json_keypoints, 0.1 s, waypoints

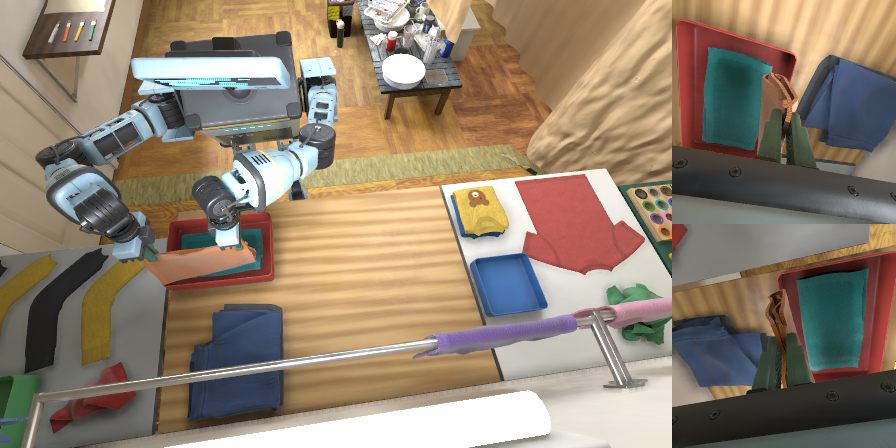R 577 -275 1040, 12 0 -99, -99 1 -12, 8. L 581 -53 1039, 11 -1 -99, 99 -1 11, 7. Base. Camera 941 131 1835, -42 9 -90, 18 98 2
{"right": {"points": [562.9, -275.7, 1159.6, 590.5, -275.2, 1042.0, 563.1, -275.0, 1038.8]}, "left": {"points": [568.5, -51.8, 1158.5, 595.0, -52.7, 1040.6, 567.9, -52.6, 1037.7]}, "base": [0.0, 0.0, 0.000]}

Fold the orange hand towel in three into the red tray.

{"right": {"points": [565.1, -278.3, 1146.7, 591.1, -277.7, 1028.9, 566.2, -277.8, 1026.0]}, "left": {"points": [572.7, -54.5, 1145.3, 598.3, -54.8, 1027.4, 572.5, -54.9, 1024.6]}, "base": [0.0, -0.2, 0.000]}
